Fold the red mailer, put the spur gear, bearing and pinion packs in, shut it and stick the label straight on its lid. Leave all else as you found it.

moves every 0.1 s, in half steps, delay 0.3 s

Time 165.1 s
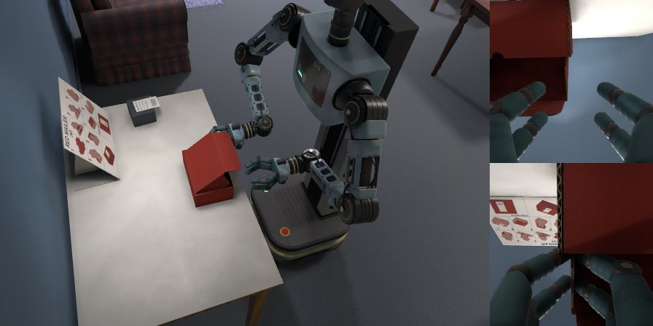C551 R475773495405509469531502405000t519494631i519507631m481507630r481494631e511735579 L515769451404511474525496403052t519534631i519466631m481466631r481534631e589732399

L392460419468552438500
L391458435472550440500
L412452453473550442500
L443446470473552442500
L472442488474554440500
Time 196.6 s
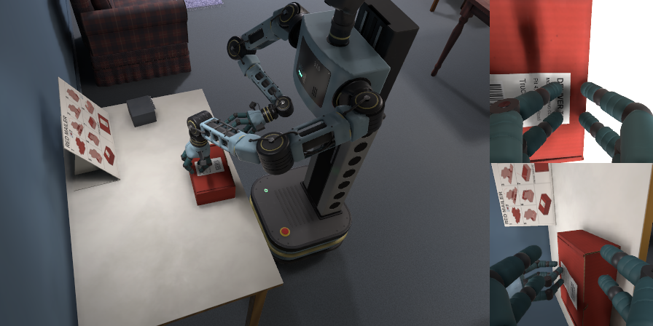C551 R496770506412541477539591510059t519462631i519537631m481538631r481462631e503728580 L464777468489599497404488474018t519517631i519483631m481483631r481516631e525700421

L564478518503500491500i500506498m500506498
L585490523505500487500i500508497m500509497
L588500521505500485500i500507498m500509498
L568512517505500487500
L541522510
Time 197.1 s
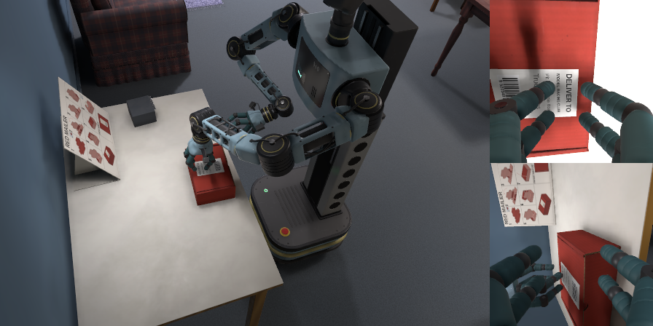C551 R496770506412541477539591510059t519462631i519537631m481538631r481462631e503728580 L468773469490599497404490474025t519517631i519476633m481474634r481516631e525698418

L520530505
L508530503
L502526501
L503522499
hold
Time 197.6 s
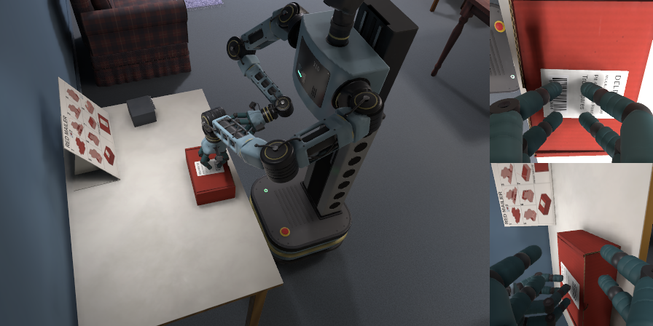C551 R496770506412541477539591510059t519462631i519537631m481538631r481462631e503728580 L479775472497600500404497474018t519517631i519483631m481483631r481516631e527700415

hold
hold
L501500498
L504486495t500506500i500493500m500493500r500507500e498484493
L517470476t500521500i500478500m500478499r500522500e508476471
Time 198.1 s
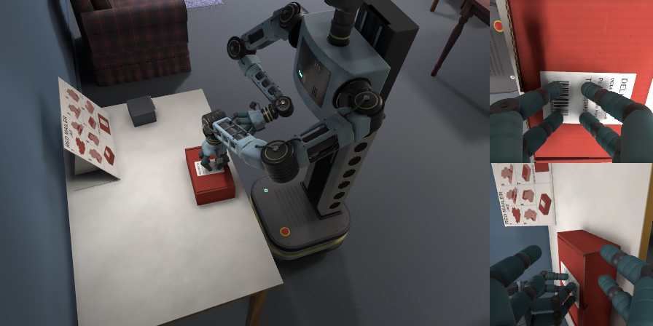C551 R496770506412541477539591510059t519462631i519537631m481538631r481462631e503728580 L480778472497600500404497474018t519517631i519483631m481483631r481517631e528701416

L533454452t500524500i500477500m500474499r500524500
L553448425t500516500i500484500m500483500r500516500
L566450404t500505500m500493500
L574452394r500501500
L576452389m500501500
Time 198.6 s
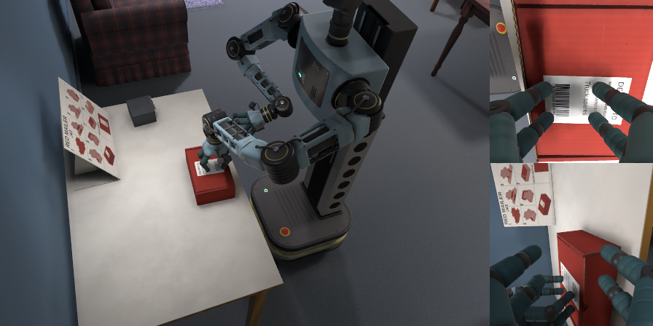C551 R495771506412541477540591510059t519462631i519537631m481538631r481462631e503728580 L481775469498600500404498474049t519533631i519469631m481468631r481532631e529698412

L579450387
L575454392
L556466422
L532480456
hold
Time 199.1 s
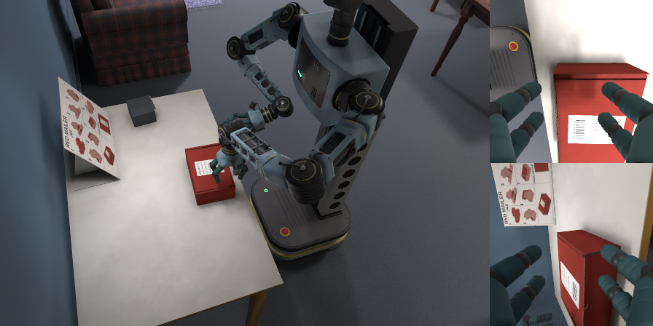C551 R496771506412541476539591510059t519462631i519537631m481538631r481462631e504728580 L495765449497600500404497474060t519538631i519462631m481461631r481538631e544692392

hold
L503498499498500499500
hold
hold
hold
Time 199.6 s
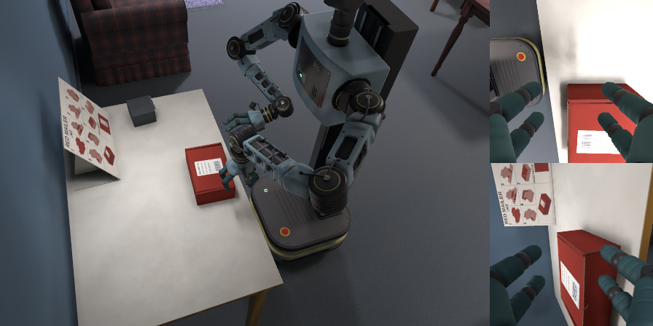C551 R496771506412541477540591510059t519462631i519537631m481538631r481462631e504728580 L501761440497600500404498474060t519538631i519462631m481462631r481538631e554689385

hold
hold
hold
hold
hold
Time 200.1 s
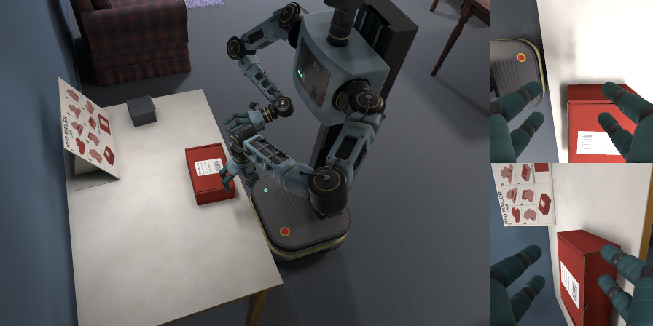C551 R496771506412541477539591510059t519462631i519537631m481538631r481462631e503728580 L502761439498600499404497474060t519538631i519462631m481462631r481538631e554689385

hold
hold
hold
hold
hold
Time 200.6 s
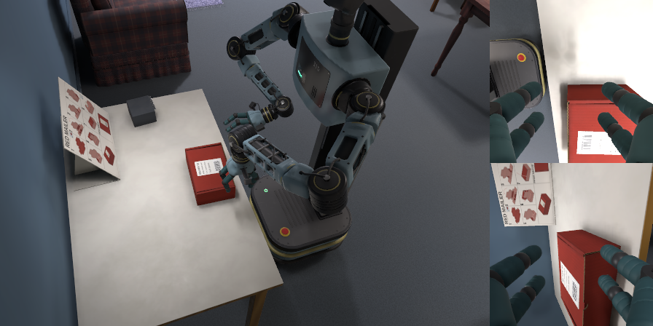C551 R496771506412541477539591510059t519462631i519537631m481538631r481462631e503728580 L501761439498600499404497474060t519538631i519462631m481462631r481538631e554689385

done
